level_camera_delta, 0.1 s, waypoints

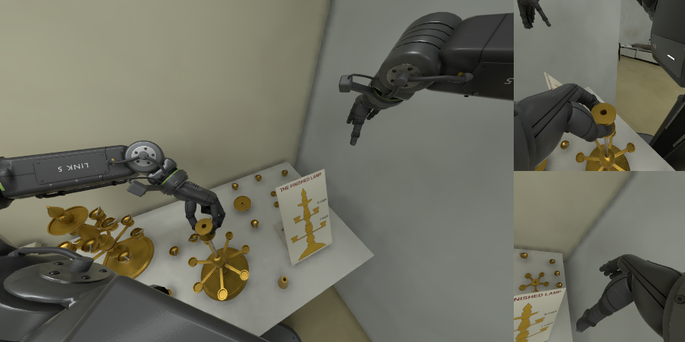R 238 234 370, 0 100 0, 32 0 95, 81, tips 13 -10 103, 18 89 104, 3 90 105, -11 90 102, -24 88 86. L -114 377 180, 13 81 -58, -98 2 -19, 16, tips 13 -22 105, 19 -48 105, 6 -53 104, -9 -36 47, -18 -35 42. Base. Camera 1440, 0 72 70, 100 0 0

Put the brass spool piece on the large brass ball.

R501501501 L499505499500500500486t502480494i499507498m499508497r500500500l501501501 B500500499
